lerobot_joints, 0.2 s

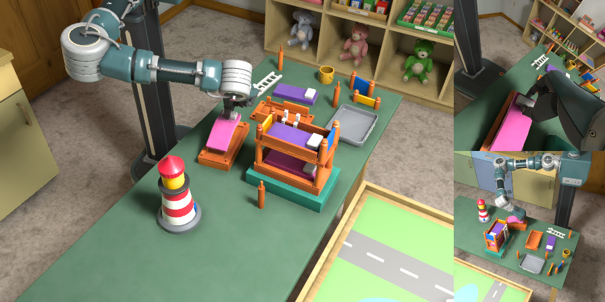R joints 50 81 -63 105 120 -78 -73, 357 -293 93, -22 0 -98, -4 100 0, 7, tips 16 31 124, 16 61 125, 6 45 66, -10 42 59, -21 40 53. Torso joints 626. Base. Camera 726 -1114 832, -30 64 -70, 92 39 -3
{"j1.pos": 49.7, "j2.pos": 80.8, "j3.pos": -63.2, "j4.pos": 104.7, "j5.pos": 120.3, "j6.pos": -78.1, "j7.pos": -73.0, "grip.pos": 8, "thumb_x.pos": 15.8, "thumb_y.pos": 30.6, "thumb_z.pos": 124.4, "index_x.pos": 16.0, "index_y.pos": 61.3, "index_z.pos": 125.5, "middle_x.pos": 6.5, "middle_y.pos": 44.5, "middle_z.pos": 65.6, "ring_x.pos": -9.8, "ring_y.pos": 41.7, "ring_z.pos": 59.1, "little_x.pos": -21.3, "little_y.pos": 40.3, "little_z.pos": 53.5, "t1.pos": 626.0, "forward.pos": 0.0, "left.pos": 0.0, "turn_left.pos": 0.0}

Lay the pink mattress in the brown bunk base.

{"j1.pos": 49.7, "j2.pos": 80.9, "j3.pos": -63.1, "j4.pos": 104.8, "j5.pos": 120.3, "j6.pos": -78.0, "j7.pos": -72.9, "grip.pos": 0, "thumb_x.pos": 17.8, "thumb_y.pos": 35.6, "thumb_z.pos": 123.4, "index_x.pos": 16.5, "index_y.pos": 56.7, "index_z.pos": 124.3, "middle_x.pos": 6.4, "middle_y.pos": 44.6, "middle_z.pos": 65.8, "ring_x.pos": -9.9, "ring_y.pos": 41.6, "ring_z.pos": 59.1, "little_x.pos": -20.8, "little_y.pos": 40.4, "little_z.pos": 53.6, "t1.pos": 626.0, "forward.pos": 0.0, "left.pos": 0.2, "turn_left.pos": 0.0}
